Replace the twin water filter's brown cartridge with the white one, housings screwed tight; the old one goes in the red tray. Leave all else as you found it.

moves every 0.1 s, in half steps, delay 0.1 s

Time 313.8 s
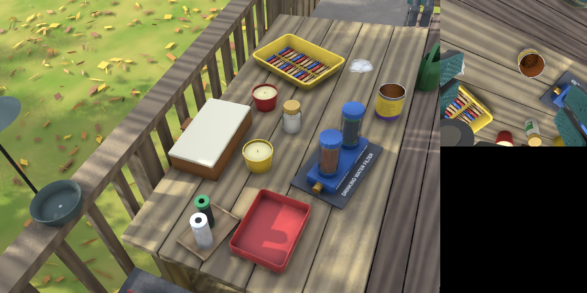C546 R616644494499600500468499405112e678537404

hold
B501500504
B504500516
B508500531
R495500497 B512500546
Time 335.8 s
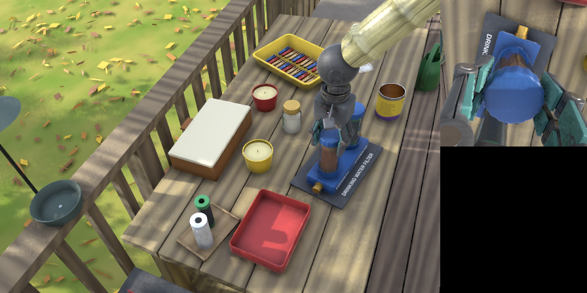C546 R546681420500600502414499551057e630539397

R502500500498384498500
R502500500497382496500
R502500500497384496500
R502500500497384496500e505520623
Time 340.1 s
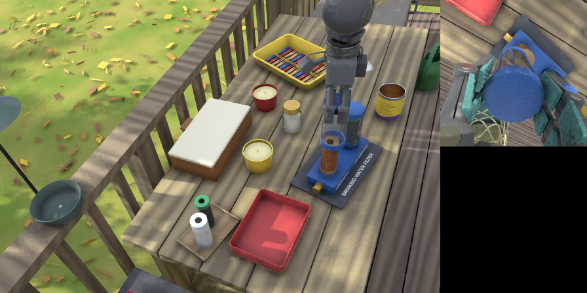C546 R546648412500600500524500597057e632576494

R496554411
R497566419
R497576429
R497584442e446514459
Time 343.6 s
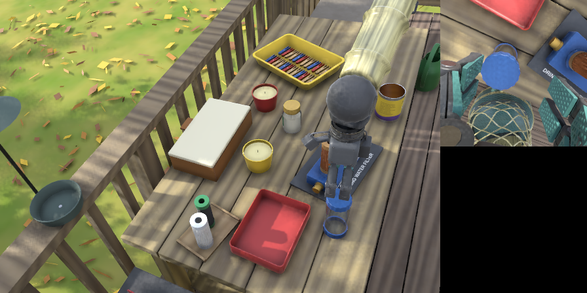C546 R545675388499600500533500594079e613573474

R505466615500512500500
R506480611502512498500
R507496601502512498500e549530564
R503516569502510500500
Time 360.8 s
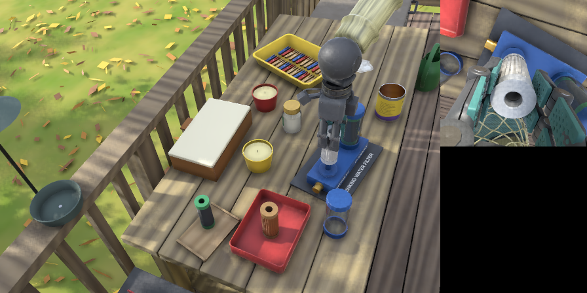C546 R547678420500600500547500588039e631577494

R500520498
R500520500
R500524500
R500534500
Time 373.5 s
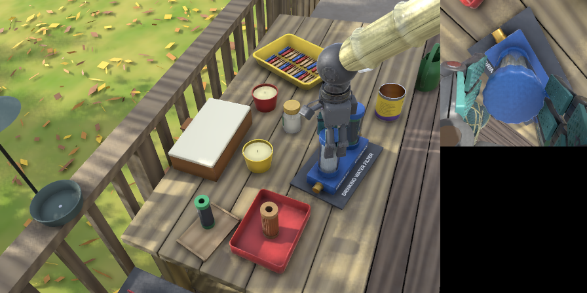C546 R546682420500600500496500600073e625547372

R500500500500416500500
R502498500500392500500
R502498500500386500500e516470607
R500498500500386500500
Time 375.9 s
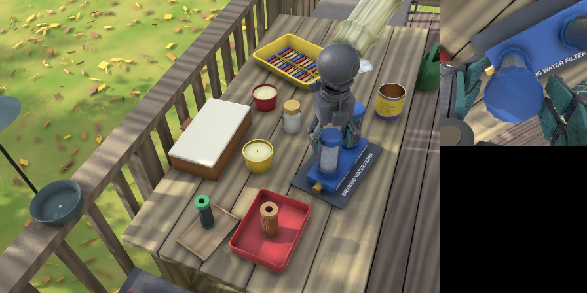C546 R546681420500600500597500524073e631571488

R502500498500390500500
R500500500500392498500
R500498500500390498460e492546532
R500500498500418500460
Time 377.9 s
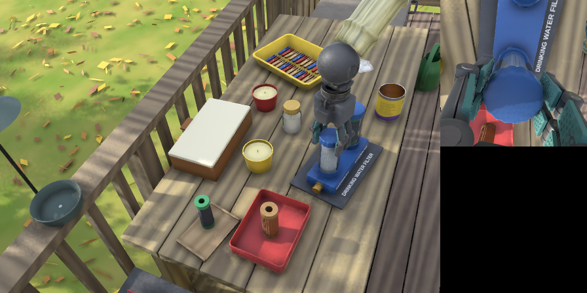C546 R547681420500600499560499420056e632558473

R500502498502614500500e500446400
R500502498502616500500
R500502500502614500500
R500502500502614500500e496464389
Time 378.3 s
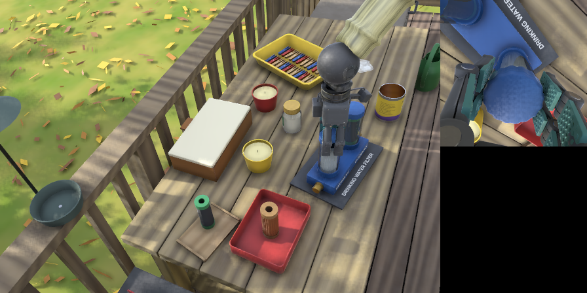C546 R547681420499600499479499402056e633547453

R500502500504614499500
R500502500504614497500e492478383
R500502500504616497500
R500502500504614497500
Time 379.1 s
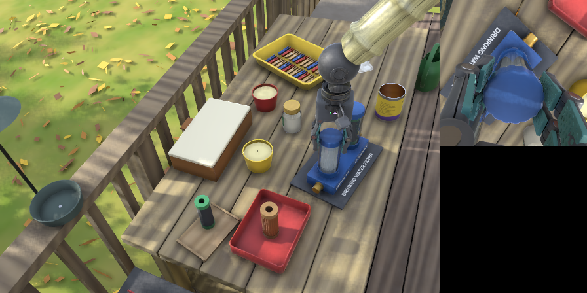C546 R546682420498600499406499535056e631538408

R500502500502614498500
R500502500502614498500
R500502500502614498500
R500502500502594498500
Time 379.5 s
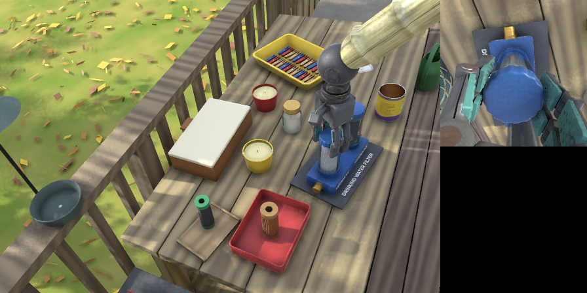C546 R546682420499600499465500594056e627542385

R502502500502548500500
R502502500502512500500
hold
hold
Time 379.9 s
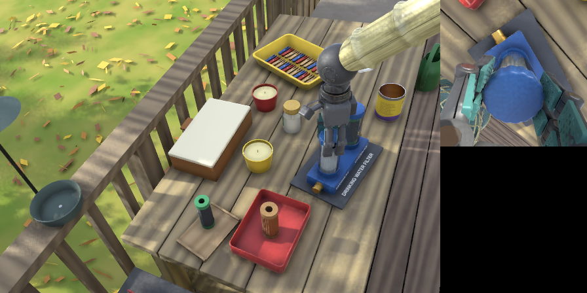C546 R546682420499600499497501600056e625547373

R502502500502498500517
hold
hold
hold
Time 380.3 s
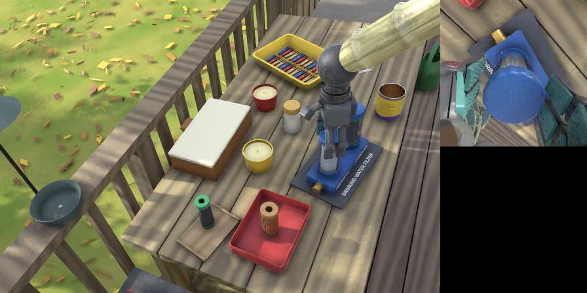C546 R546682420499600500497500600073e625547372

R500498500500478500500e503490526
R500498500500434498500
R500498502500400498500
R500500500500386500500e516472607
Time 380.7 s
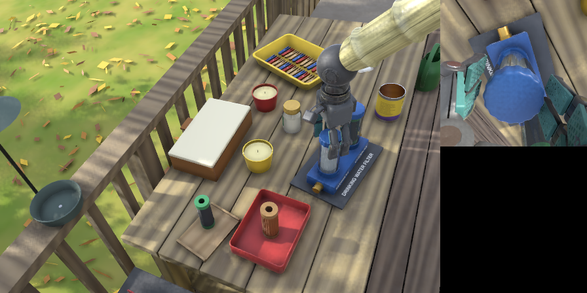C546 R546682420500600500475500597073e626544378

R500500498498384500500
R502500500498386498500
R500500500500386500500
R500500498500386500500e510494608
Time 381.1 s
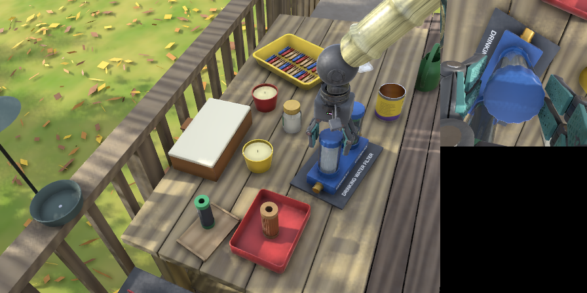C546 R546682420500600500406500535073e629539401

R500498500500386500500
R500500502498386500500
R500500500500386498500
R500498498500386498500e504520609
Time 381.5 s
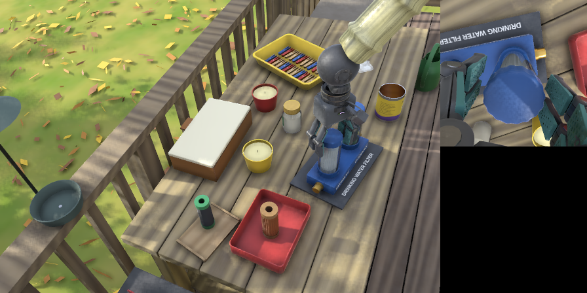C546 R546682420500600500408500461073e631539424

R500500498500386500500
R500500500498386500500
R502500500500386500500e500538610
R500500500500386500500
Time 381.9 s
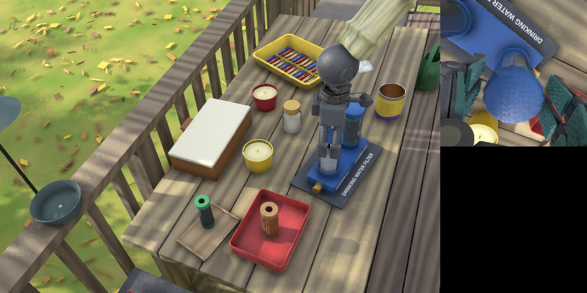C546 R546682420500600500479500402073e632544446

R500502500500386500500
R500500498500386500500e497556594
R502498498500386500500
R500500500500386498500
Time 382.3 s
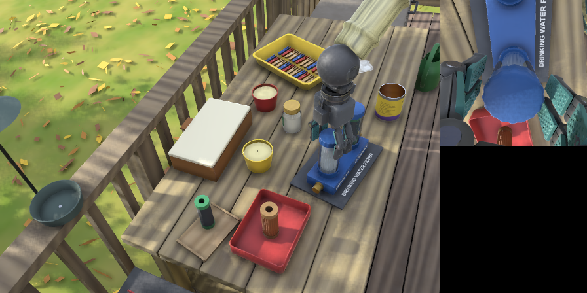C546 R546682420499600500561500421073e632555468

R500500500500388498500e492562575
R500500498500386500500
R502500500500384500500e494562564
R502500500500386500500
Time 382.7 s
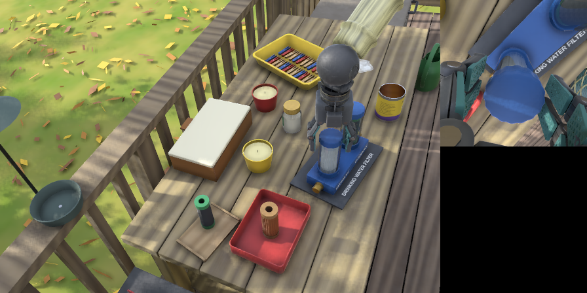C546 R546682420500600500599500483073e631568484

R500500498500388500500e493558548
R500500498500388500500
R502500500500390500500
R502500500500392500500e494546534
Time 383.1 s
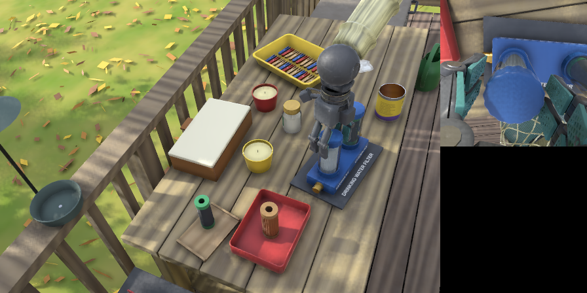C546 R546682420500600500571500571073e629580495

R500500498500406500480
R500500498500444500500
hold
hold
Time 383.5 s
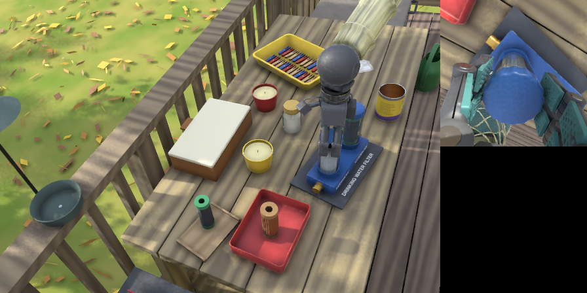C546 R546682420499600500524500597057e628587500

hold
hold
R502498500500500498495
hold
hold
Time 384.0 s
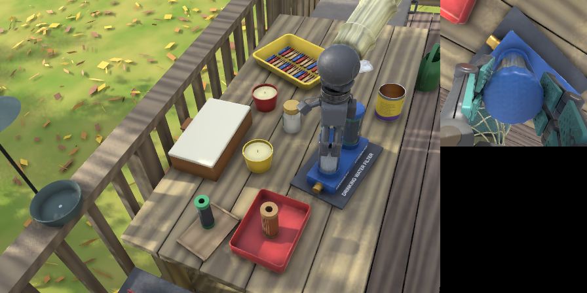C546 R546682420500600500524500597056e628587500

hold
hold
R502498498500546500500e502486491
R502498498500592500500
R500498498500608500500e507456470
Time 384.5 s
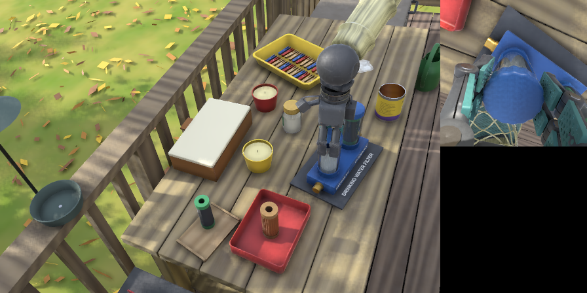C546 R546682420500600500545500589056e628586499

R500498498502608500500
R500498498502612500500e505450460
R500498498502614500500
R500498500500614500500
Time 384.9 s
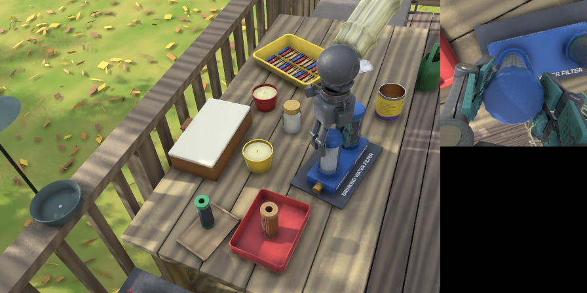C546 R547682420500600500596500527056e630576492

R500498498500614500500e507440442
R500500498502614500500
R500500498502614500500e505440428
R500500498502614500500
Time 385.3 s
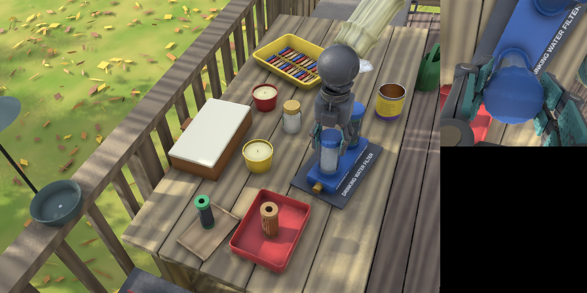C546 R547682420500600500584500446056e631564480

R500500500500616500500
R500500500500614500500e504444410
R500500500502614500500e502448404
R500498500502614500500
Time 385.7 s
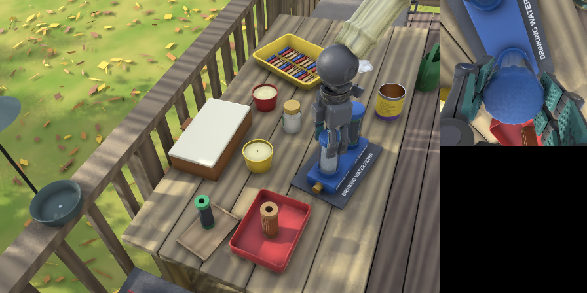C546 R546682420500600499513499401056e632552463

R500498500504614499500e498456391
R500498500504614499500
R500498500504614499500
R500498500504614499500e494476383
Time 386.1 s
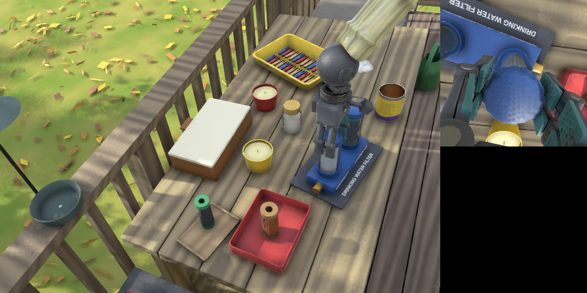C546 R546682420500600498434499425056e632543442

R500500500504614499500
R500500500502614498500
R500498500502616498500e489496388
R500498500502614498500
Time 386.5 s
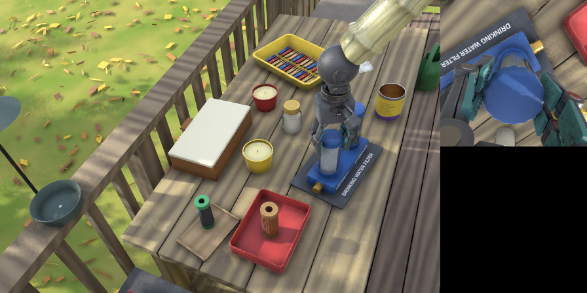C546 R546682420499600499400499502056e631539418

R500498500502614498500
R500500500502614498500e488516390
R500500500502614500500
R500500500502614500500e486526393
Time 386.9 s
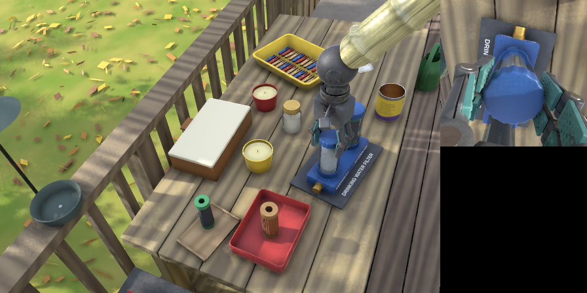C546 R546683420500600499436501576056e628540395

R500500500502612500490
R500500500502576500500
R500500500502532500500
R500500500502522500500
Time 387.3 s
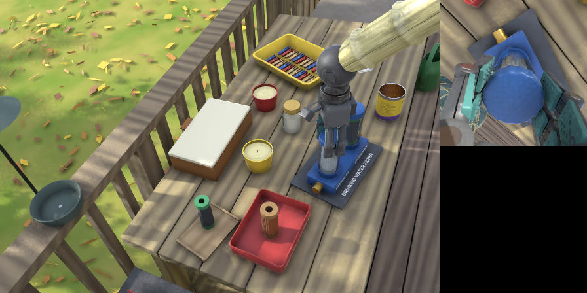C546 R546683420500600499493501600056e625546376

R500500500502532500500
R500500500502528500500
R500500500500518500500
hold
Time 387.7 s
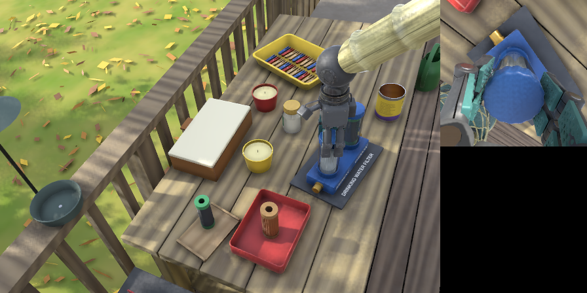C546 R546683420500600500506500600057e625548372

hold
R502500500500508500522
hold
hold
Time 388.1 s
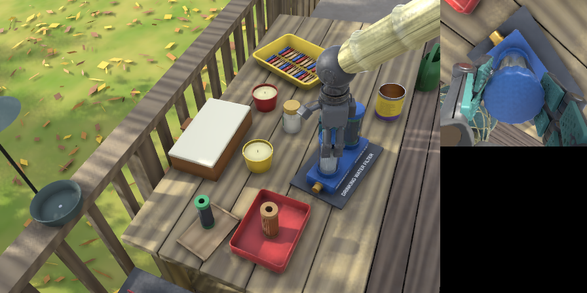C546 R546683420500600500508500600069e625548371

hold
R500490500
R500464500e523486502
R500434498500500500533e541472511
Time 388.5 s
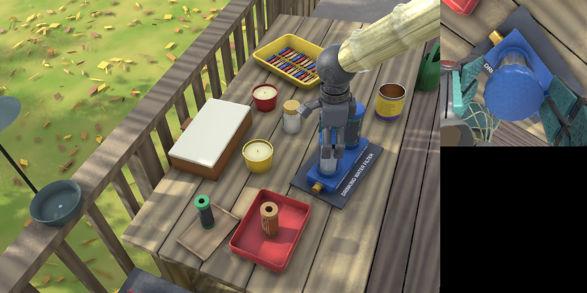C546 R546681420500600500510500599079e625548370

R502410500e552468505
R500408500e551472501
R500426500500500500500e540476509
R500452500e528484507
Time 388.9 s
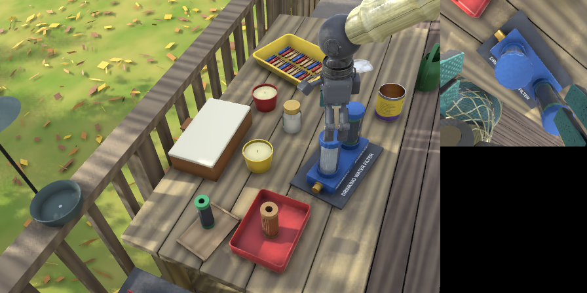C546 R546663420500600500510500599112e635542371

R500478500
hold
hold
hold
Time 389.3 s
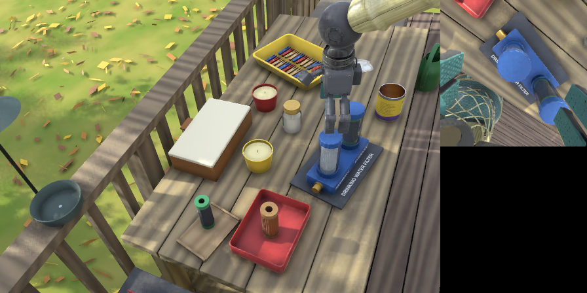C546 R546659420500600500510500599112e638540372

hold
R500500500
hold
hold
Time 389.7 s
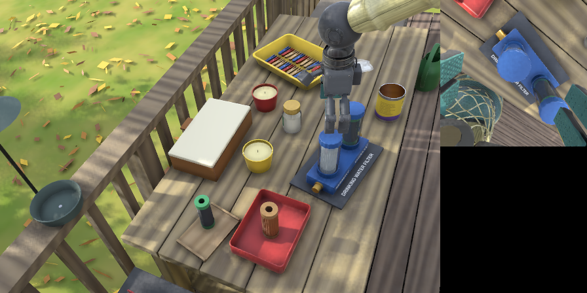C546 R546659420500600500510500599112e638540372

hold
hold
hold
hold
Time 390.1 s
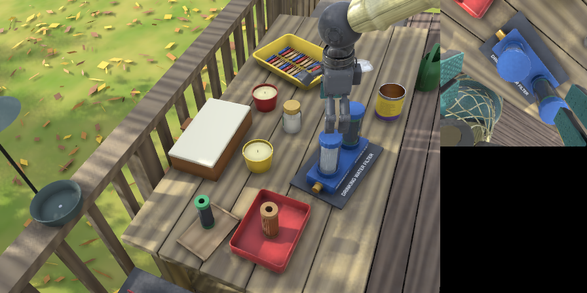C546 R546659420500600500510500599112e638540372

done
